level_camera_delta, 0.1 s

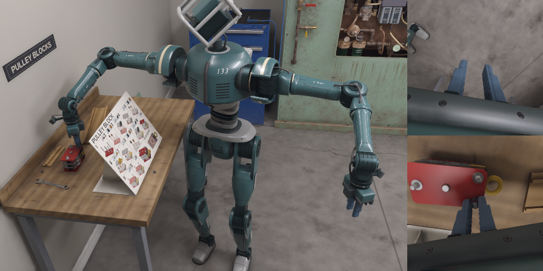R -614 954 1384, 0 100 0, -25 0 97, 12. L 484 941 911, 0 100 0, 21 0 -98, 26. Base. Camera 1042, -2 56 83, 100 4 0

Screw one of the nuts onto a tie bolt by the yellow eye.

R500500500500552500497 B500500500
